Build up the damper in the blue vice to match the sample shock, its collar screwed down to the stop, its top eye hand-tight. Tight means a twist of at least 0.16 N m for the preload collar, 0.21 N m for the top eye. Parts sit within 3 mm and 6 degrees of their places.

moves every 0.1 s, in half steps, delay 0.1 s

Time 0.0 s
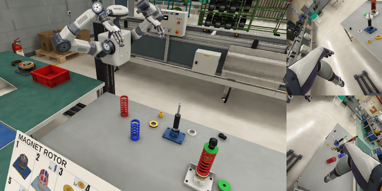C533 R459586538500600500588500453096t515488623i521606624m504606625r487607622l472604602e374587530 L525583578500600500412500547096t515512623i521394624m504394625r487393622l472396602e536559663

hold
Lm500502500
Li498500500m500519499r500511501l500502501
Li496500500m500544485r500542494l502524507
Li495500500m502554462r502563467l506554496
Lm502539457r503549448l507560467
Li498500500m502516471l505536455
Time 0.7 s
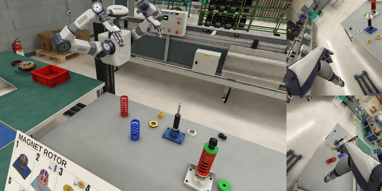C533 R459586538500600500588500453096t515488623i521606624m504606625r487607622l472604602e374587530 L525583578500600500412500547079t515512623i517394624m504441607r488440612l475426609e536559663

Ll501509467
Lm500501494r500500496l500499486
Lm500500495r500500498l500499496
Lr500499496l500499497 B500500498
B502500494
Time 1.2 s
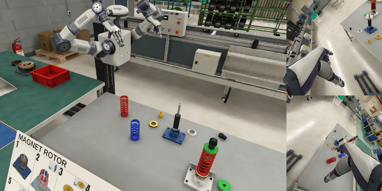C533 R459586538500600500588500453096t515488623i521606624m504606625r487607622l472604602e374587530 L525583578500600500412500547071t515512623i515394624m506457575r490461570l479461562e536559663

B503500488
B505500481
B506500474
B509500467
B510501462
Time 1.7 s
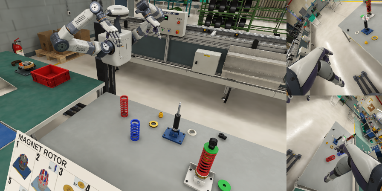C533 R455586536500600500586499448096t515488623i521606624m504606625r487607622l472604602e369587533 L523583573500600500414500552072t515512623i515394624m506457574r490460566l478461560e538559657

B512501456
B514501451
B516502445
B518504440
B519505436
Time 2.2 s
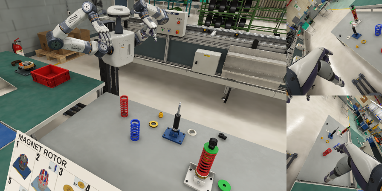C533 R442586532500600500576499435096t515488623i521606624m504606625r487607622l472604602e357587543 L515583556500600500424500565072t515512623i515394624m506457574r490460566l478461560e544559637

B521505432
B523507429
B524510424
B525512420
B525513419
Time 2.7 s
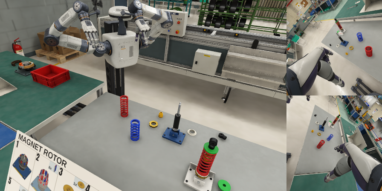C533 R423586530500600500556499417096t515488623i521606624m504606625r487607622l472604602e344587563 L501583535500600500443500582072t515512623i515394624m506457574r490460566l478461560e549559606

B526515416
B526517415
B525520413
B524522413
B523523413
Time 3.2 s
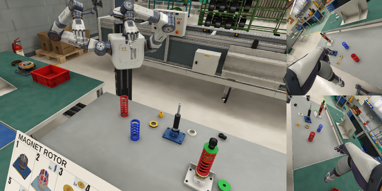C533 R406586537500600500528499404096t515488623i521606624m504606625r487607622l472604602e341587593 L481583519500600500471500596072t515512623i515394624m506457574r490460566l478461560e549559571

B522525412
B519525413
B517525416
B515526417
B512526419
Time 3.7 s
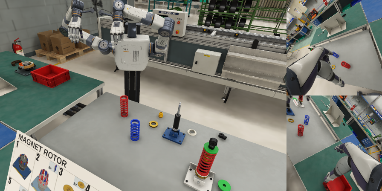C533 R395586554500600499497499400096t515488623i521606624m504606625r487607622l472604602e350587628 L460583513500600500503500600072t515512623i515394624m506457574r490460566l478461560e541559541

B510525423
B509524425
B507522428
B504520433
B503519437
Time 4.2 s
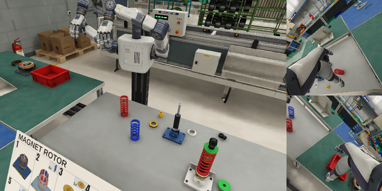C533 R392586576500600499469499405096t515488623i521606624m504606625r487607622l472604602e369587659 L443583517500600500531500595072t515512623i515394624m506457574r490460566l478461560e528559522

B502518441
B501515447
B501513452
B500511458
B499510463
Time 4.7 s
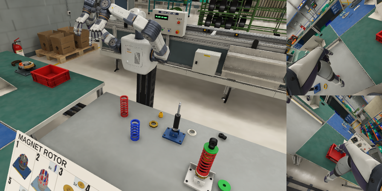C533 R393585595500600499449499414096t515488623i521606624m504606625r487607622l472604602e389587680 L431583527500600500550500586072t515512623i515394624m506457574r490460566l478461560e515559513

B500508470
B500506476
B499504482
B499503488
hold
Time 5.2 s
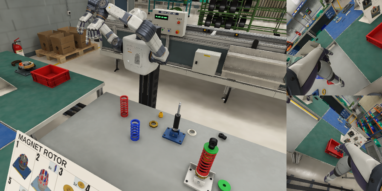C533 R395586605500600500441499420096t515488623i521606624m504606625r487607622l472604602e400587691 L426583533500600500559500581072t515512623i515394624m506457574r490460566l478461560e508559511

hold
hold
hold
hold
hold
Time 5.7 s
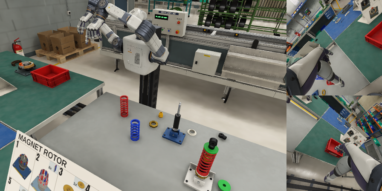C533 R396586606500600500440500420096t515488623i521606624m504606625r487607622l472604602e402587691 L425583534500600500560500580072t515512623i515394624m506457574r490460566l478461560e507559511

hold
hold
hold
R500506500e500506500 L500506500e500506500
R500520500e500520500 L500520500e500520500
R500536500e500536500 L500536500e500536500
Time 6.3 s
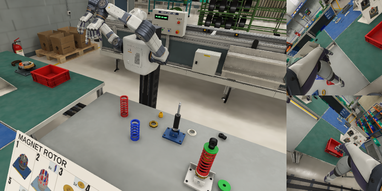C533 R396586606500600500440500420096t515488623i521606624m504606625r487607622l472604602e402587691 L425583534500600500560500580072t515512623i515394624m506457574r490460566l478461560e507559511

R500550500e498548500 L500550500e500546498
R500556500e494556499 L500556500e500550496
R500554500e494554499 L500554500e500550496
R500550500e498548500 L500548500e500548500
R500548500e500548500 L500548500e500548500
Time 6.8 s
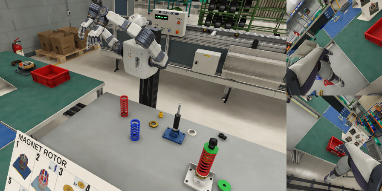C533 R396597606500600500440499420096t515488623i521606624m504606625r487607622l472604602e401599691 L425595534500600500560500580072t515512623i515394624m506457574r490460566l478461560e507570510

R500544500e502544500 L500544500e500546502
R500544500e500546500 L500546500e500546500
R500546500e500546500 L500546500e500544500
R500546500e500546500 L500546500e500544500
R500542500e502542500 L500542500e500544502
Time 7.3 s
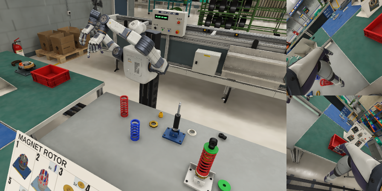C533 R396609606500600500440499420096t515488623i521606624m504606625r487607622l472604602e401610691 L425606534500600500560500580072t515512623i515394624m506457574r490460566l478461560e507581510

R500532500e508532501 L500532500e499542506
R500518500e508518501 L500518500e499526506
hold
hold
hold
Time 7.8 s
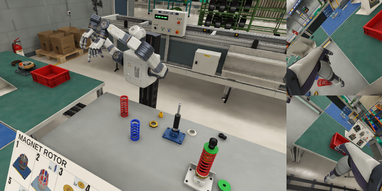C533 R396615606500600500440500420096t515488623i521606624m504606625r487607622l472604602e402616691 L425612534500600500560500580072t515512623i515394624m506457574r490460566l478461560e507589511

L500502500
hold
L506502495
L522508476e535492487
L542518455t500492502i500507502e561496471
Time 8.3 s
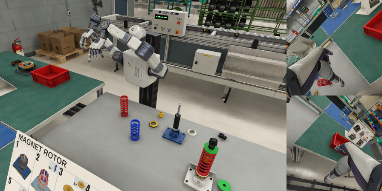C533 R396615606500600500440500420096t515488623i521606624m504606625r487607622l472604602e402617691 L426613534500600500560500580072t515512623i515394624m506457574r490460566l478461560e508589510

L566530435t500488502i500511502e579510451
L581542427t500488501i500513501e588530435
L587548425t500495500i500505500e594540434
L589552425t500490501i500510501m500500499r500500498l501500499e598546440
L588552429t500497500i500503500m500500501r500500499l501500500e599548448
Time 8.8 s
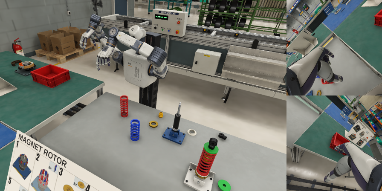C533 R396615606500600500440500420096t515488623i521606624m504606625r487607622l472604602e402617691 L443622517500600500560500580052t515499625i515408626m506457574r490460566l478461560e526593499

L588554431t500499499m500500501e600552456
L590554434t500501499r500500501e603556465
L592556434t500493500i500508500m500500499r500499500e607562473
L592556436t499500500i499500500m500500499r500500501e608564481
L592558438t500501500i500498500e609566491
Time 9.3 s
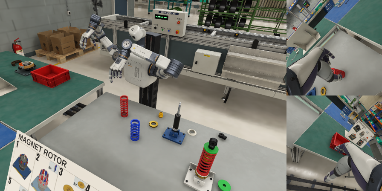C533 R396616606500600500440499420096t515488623i521606624m504606625r487607622l472604602e402617691 L465635501500600500560500580041t515492625i515416626m506457574r490460566l479461560e552606488

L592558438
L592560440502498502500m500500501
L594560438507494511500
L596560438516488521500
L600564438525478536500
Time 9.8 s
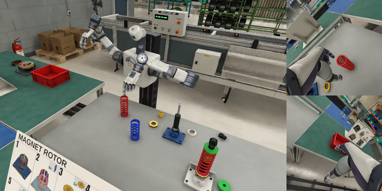C533 R396616606500600500440500420096t515488623i521606624m504606625r487607622l472604602e402617691 L487650486495600503558500581045t515495625i515412626m506457575r490460567l479461560e579625489

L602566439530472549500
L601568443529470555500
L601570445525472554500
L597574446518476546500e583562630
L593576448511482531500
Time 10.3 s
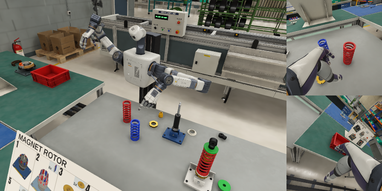C533 R396615606500600500440499420096t515488623i521606624m504606625r487607622l472604602e402617691 L510666472454586520539500592045t515495625i515412626m506457575r490460567l479461560e613647514

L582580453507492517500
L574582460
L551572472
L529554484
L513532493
